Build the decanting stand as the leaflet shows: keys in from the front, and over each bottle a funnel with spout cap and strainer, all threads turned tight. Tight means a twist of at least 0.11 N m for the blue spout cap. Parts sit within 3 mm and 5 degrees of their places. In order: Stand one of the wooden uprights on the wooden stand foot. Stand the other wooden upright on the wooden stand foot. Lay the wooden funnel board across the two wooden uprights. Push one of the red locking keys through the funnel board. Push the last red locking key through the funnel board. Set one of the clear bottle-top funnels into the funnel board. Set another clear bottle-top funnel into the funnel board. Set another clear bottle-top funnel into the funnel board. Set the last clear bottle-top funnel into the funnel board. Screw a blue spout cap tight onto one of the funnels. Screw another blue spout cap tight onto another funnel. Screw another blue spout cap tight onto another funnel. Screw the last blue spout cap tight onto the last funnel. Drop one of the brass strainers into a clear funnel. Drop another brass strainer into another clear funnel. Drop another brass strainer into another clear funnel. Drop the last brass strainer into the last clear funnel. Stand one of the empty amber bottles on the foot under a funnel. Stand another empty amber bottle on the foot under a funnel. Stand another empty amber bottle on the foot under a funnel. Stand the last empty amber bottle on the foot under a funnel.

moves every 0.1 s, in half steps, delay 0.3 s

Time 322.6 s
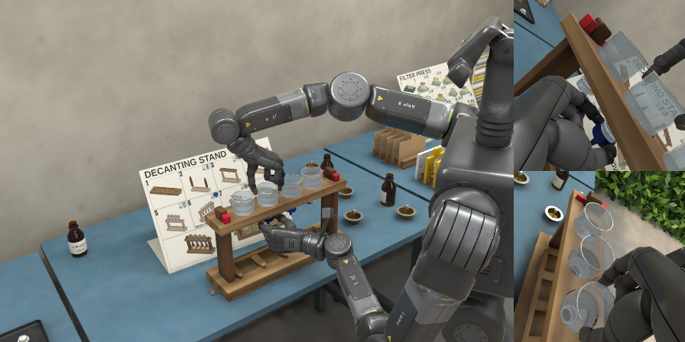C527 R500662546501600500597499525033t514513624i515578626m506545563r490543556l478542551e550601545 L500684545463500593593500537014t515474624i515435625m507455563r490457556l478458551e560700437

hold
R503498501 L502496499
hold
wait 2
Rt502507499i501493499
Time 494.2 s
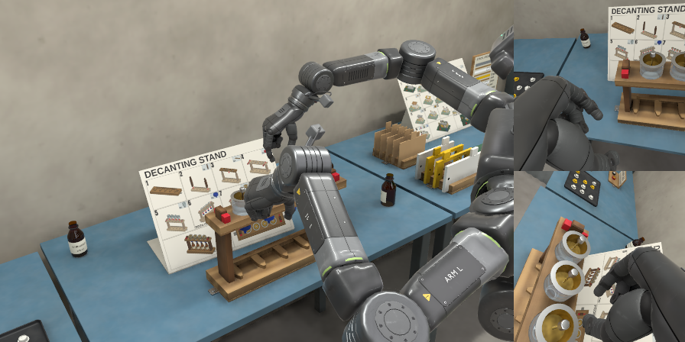C527 R510644558497600500405497469013t515527624i515567626m506543574r490540566l479539559e603597599 L503639480520590538589500454026t515482624i515425626m506457574r490459566l478461559e538630381

B492550415
B492550416
B492549416
R501498501 B492548419
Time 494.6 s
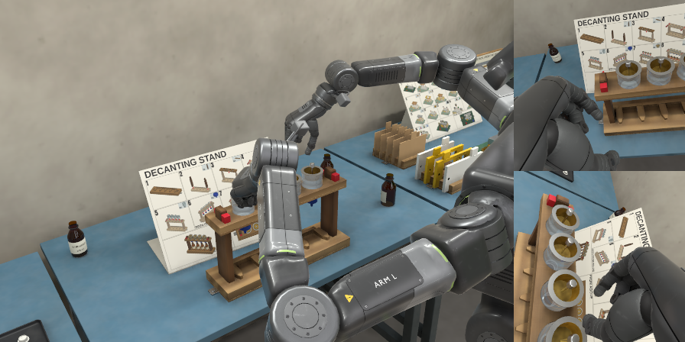C527 R524644564497600501400497492013t515527624i515567626m506543574r490540566l479539559e624597582 L498639490528590532575500434026t515482624i515425626m506457574r490459566l478461559e510630386

B493544425
B493542428
B494538435
B494535442
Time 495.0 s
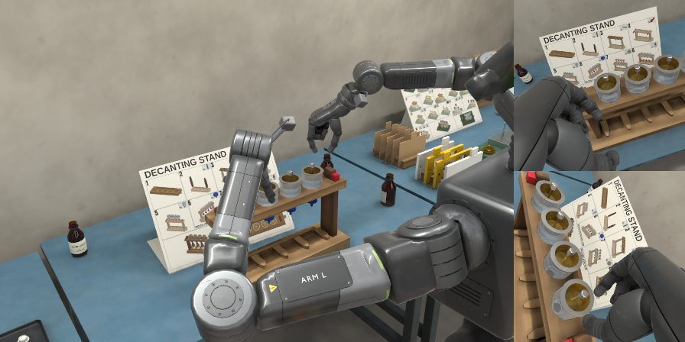C527 R540644567498600501401497516013t515527624i515567626m506543574r490540566l479539559e641597561 L497639501535590525557500418026t515482624i515425626m506457574r490459566l478461559e484630397

B494530450
B495525457
B496520466
B497514475
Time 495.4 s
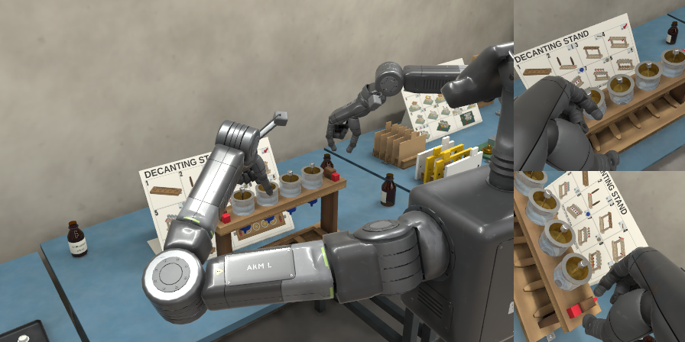C527 R551644567498600502406497534013t515527624i515567626m506543574r490540566l479539559e651597541 L497639510539590518541500409026t515482624i515425626m506457574r490459566l478461559e464630411

B498508485
hold
hold
hold
